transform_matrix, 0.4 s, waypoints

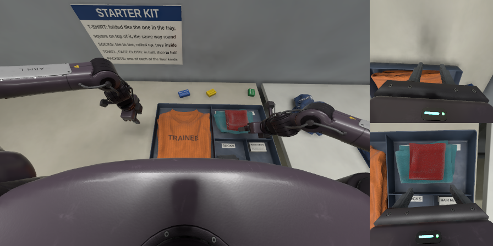R 371 -333 125, 34 3 -94, 6 -100 0, 95. L 426 235 150, 8 1 -100, 100 -3 8, 44. Base. Head 0 63. Camera 118 -1 693, 45 0 -89, 0 -100 0
right matrix: 0.937 0.064 0.344 0.371 0.059 -0.998 0.026 -0.333 0.345 -0.004 -0.939 0.125; gripper: 0.095
left matrix: 0.027 0.997 0.077 0.426 1.000 -0.028 0.008 0.235 0.011 0.076 -0.997 0.150; gripper: 0.044
base: 0.000 0.000 0.000
head: -0.001 1.100

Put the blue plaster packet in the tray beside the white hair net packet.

right matrix: 0.925 0.158 0.347 0.476 0.147 -0.988 0.056 -0.207 0.351 0.000 -0.936 0.126
left matrix: 0.027 0.997 0.078 0.425 1.000 -0.028 0.008 0.235 0.010 0.078 -0.997 0.150
head: 0.001 1.099
